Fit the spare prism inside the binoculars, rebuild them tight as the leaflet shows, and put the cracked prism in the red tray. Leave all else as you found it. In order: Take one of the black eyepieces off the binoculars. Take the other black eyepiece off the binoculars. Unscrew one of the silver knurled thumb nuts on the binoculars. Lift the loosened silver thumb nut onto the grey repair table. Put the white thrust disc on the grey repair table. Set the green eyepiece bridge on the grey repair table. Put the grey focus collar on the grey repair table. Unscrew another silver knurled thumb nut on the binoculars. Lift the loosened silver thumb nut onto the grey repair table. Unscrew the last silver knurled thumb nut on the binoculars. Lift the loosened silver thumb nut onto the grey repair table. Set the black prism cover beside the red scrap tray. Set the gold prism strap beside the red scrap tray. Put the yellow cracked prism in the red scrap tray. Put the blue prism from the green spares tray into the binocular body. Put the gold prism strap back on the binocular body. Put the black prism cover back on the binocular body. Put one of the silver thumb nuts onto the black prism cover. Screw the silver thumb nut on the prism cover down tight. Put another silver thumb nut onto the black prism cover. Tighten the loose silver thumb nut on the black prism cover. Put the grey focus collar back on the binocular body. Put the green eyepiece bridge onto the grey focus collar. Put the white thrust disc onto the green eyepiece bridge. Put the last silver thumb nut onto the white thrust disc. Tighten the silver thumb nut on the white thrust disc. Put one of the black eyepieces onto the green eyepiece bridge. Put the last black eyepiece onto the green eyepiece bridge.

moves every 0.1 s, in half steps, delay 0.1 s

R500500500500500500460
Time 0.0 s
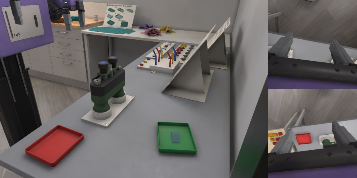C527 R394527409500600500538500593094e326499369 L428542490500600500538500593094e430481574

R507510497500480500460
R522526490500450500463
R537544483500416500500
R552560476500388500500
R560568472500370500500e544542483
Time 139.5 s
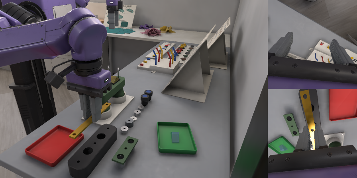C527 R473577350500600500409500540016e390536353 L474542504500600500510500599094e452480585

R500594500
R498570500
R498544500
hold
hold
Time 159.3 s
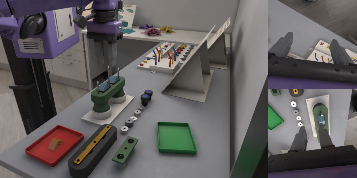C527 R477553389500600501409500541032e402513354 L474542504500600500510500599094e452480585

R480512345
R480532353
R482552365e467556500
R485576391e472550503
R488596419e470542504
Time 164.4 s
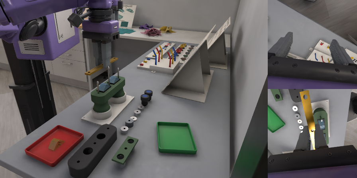C527 R476552394500600499409500541016e405513354 L474542504500600500510500599094e452481585

R506530597
R502538561
R500532531
hold
hold
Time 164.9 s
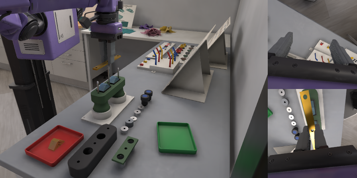C527 R476557409500600500409500541016e411508356 L474542504500600500510500599094e452481585

R500502502
hold
hold
hold
R500502498
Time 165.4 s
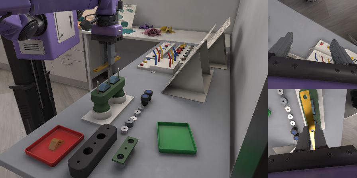C527 R476558409500600500409500541016e411508356 L474542504500600500510500599094e452481585

R500504498
R500508500
R500512500
R498514500
R498514500
R498514500
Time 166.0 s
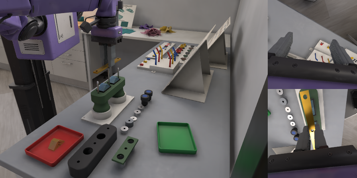C527 R476560409500600500409500541016e411508356 L474542504500600500510500599094e452481585

R500514500
R500514500
R500514500
R500500500
hold
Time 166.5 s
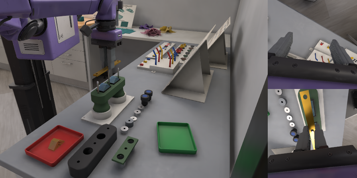C527 R476562409501600500409500541016e411509356 L474542504500600500510500599094e452481585

hold
hold
hold
hold
hold
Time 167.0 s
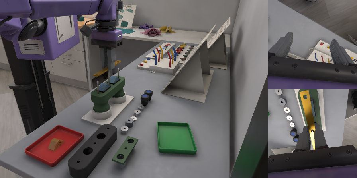C527 R476562409500600500409500541016e411509356 L474542504500600500510500599094e452481585

R500500500
R500502500
R500506500
R500510500
R500514500
R500516500
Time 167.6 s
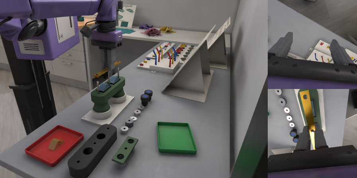C527 R476563409500600500409500541016e411509356 L474542504500600500510500599094e452481585

R498516500
R498516500
R500514500
R500516500
R500516500
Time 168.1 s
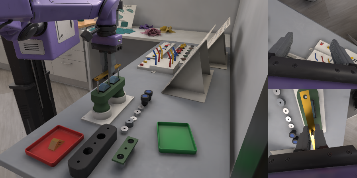C527 R476566409500600500409500541016e411510356 L474542504500600500510500599094e452481585

R500516500
R500516500
R498516500
R498516500
R500516500
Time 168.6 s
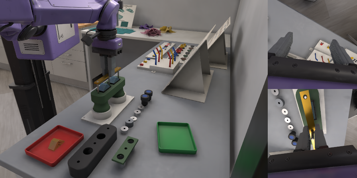C527 R476569409500600500409500541016e411511356 L474542504500600500510500599094e452481585

R500516500
R500516500
R500514500
R500514500
R498512500
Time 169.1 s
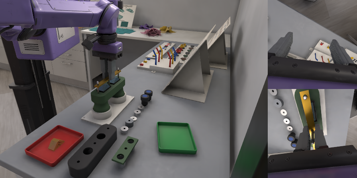C527 R476572409500600500409500541016e412512356 L474542504500600500510500599094e452481585

hold
hold
R500500500
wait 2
R500500500500500500516
hold
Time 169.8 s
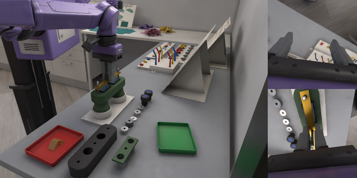C527 R476574409500600500409500541021e412512355 L474542504500600500510500599094e452481585

hold
hold
R500492500
R500472500
R500442500
R500408498
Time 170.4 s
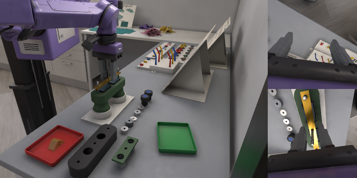C527 R476571409500600500409500541032e411511356 L474542504500600500510500599094e452481585

R499390484498500500540
R496402448
R492428408
R490460374500500502500
R488482354
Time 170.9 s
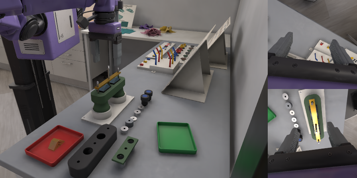C527 R476554399501600500409501541072e405512354 L474542504500600500510500599094e452481585

R488494345
R488502343
R488508343
R487518348
R486538356
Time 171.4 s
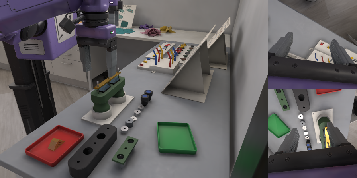C527 R474553373501600501409500541072e397523352 L474542504500600500510500599094e452481585

R487562372
R491586400
R492604428
R496618456e474536505
R497624476e481536506
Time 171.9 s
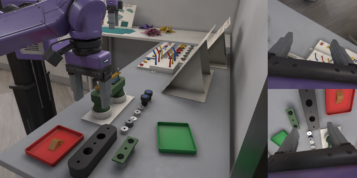C527 R473566352500600501409500541072e392533353 L474542504500600500510500599094e452481585

R498628488e481530506
R499622494
R498604498
R498580500
R498550500
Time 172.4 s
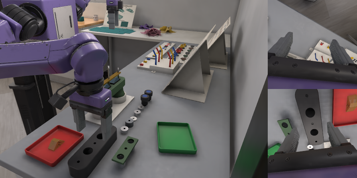C527 R473588350500600500409499541072e389538354 L474542504500600500510500599094e452481585

hold
hold
hold
hold
hold
R500516502
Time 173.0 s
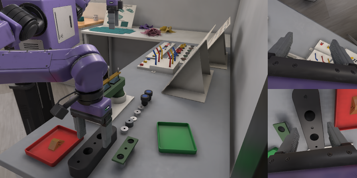C527 R472593350500600500409500541072e388539354 L474542504500600500510500599094e452481585

R500532502500498500500
R500540500
R500538500
R500526500
hold
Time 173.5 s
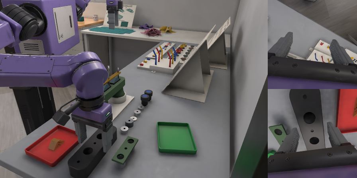C527 R472598350500600500408500540072e389539354 L474542504500600500510500599094e452481585

hold
hold
hold
R500500500500500500479
hold
hold
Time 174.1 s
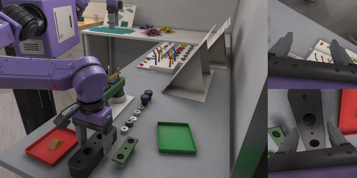C527 R472600350500600500408500540060e389539354 L474542504500600500510500599094e452481585

hold
hold
R500498500500500500494
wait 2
R500500500
hold
R500488500
R500464500
R500430500
R500394500
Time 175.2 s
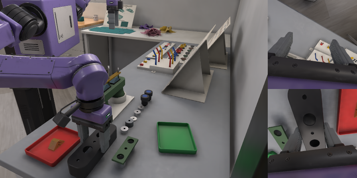C527 R472597350500600500408500540055e389539354 L474542504500600500510500599094e452481585

R500368502
R500352502
R501344504
R502342510
R502348530
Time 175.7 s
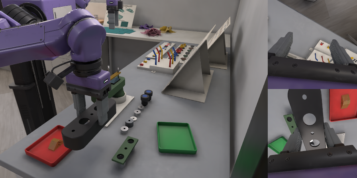C527 R472572350500600500409500540055e390535353 L474542504500600500510500599094e452481585

R505360558
R507386590
R509416619
R511448639
R509474653
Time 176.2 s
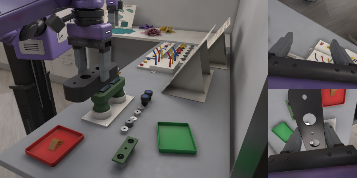C527 R474548366500600499408501540055e397523352 L474542504500600500510500599094e452481585

R510490657502502500500
R509498661
R511502661
R511504661
R509524639
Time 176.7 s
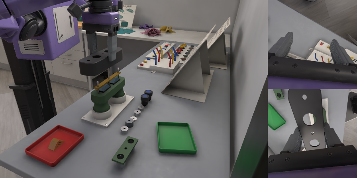C527 R476547395500600499409501541055e405511355 L474542504500600500510500599094e452481585

R506556605
R502578565
R500582533
R499564515
R499540504
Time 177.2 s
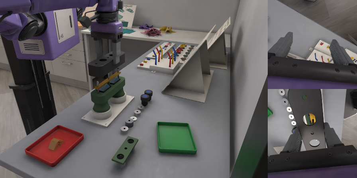C527 R477557409500600500409500541055e411508356 L474542504500600500510500599094e452481585

R500518502500500500500
R500506502
hold
hold
hold
hold
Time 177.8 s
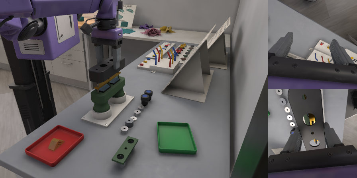C527 R477561409500600500409500541055e412509356 L474542504500600500510500599094e452481585

R498502500
R498506500
R498510500
R500514500
R500516500
R500516500
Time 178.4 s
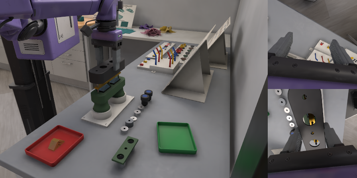C527 R476562409500600500409500541055e412510356 L474542504500600500510500599094e452481585

R500516500
R500516500
R500516500
R500516500
R500516500
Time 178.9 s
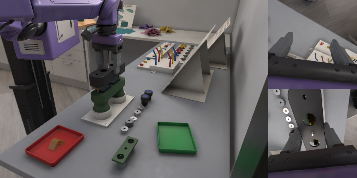C527 R477566409500600500409500541055e412510356 L474542504500600500510500599094e452481585

R500516500
R500516500
R500514500
R498514500
R498514500
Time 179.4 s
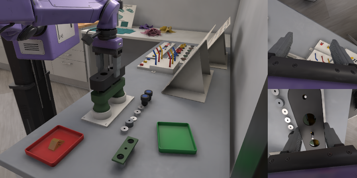C527 R477569409500600500409500541055e412511356 L474542504500600500510500599094e452481585

R498516500
R500516500
R500516500
R500516500
R500516500
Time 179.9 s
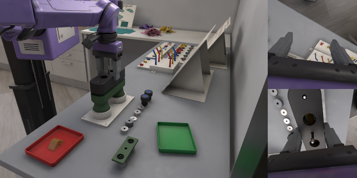C527 R476572409500600500409500541055e412512356 L474542504500600500510500599094e452481585

R500514500
hold
hold
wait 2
R500500500500500500517
hold
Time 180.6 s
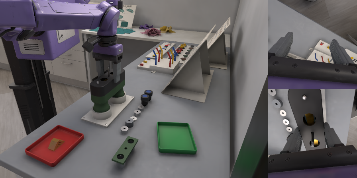C527 R476574409500600500409500541055e412513356 L474542504500600500510500599094e452481585

hold
hold
R500488502
R500464502
R502430500
R504394499
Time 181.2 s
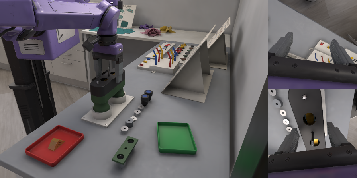C527 R477571409500600500409500541072e412511356 L474542504500600500510500599094e452481585

R528388499500500500470
R568408495e546446528
R609448493e575450539
R635490490e595462547
R635530490e597482546
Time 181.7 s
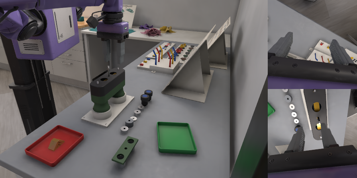C527 R484555408500600500409500541042e417504359 L473542504500600500510500599094e452481585

R619564491e587502540
R590592493e570524527
R560612494e552538514
R536624497
R518630499
